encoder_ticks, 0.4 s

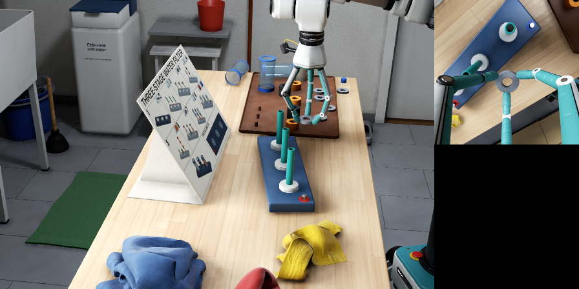R joints 107 19 -93 84 -79 93 59, 533 36 970, -1 -1 -100, -99 -11 1, 37, tips 0 -23 199, 22 13 199, -22 13 199. Torso joints 281. Base. Camera 1021 1438 1642, -16 -88 -46, -98 18 0
3270,2264,988,3008,1154,3101,2722,37,0,-23,199,22,13,199,-22,13,199,281,0,0,2048

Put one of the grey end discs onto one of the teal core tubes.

3293,2065,998,2715,1170,3139,2633,22,0,-17,198,14,8,197,-15,8,197,281,0,0,2048
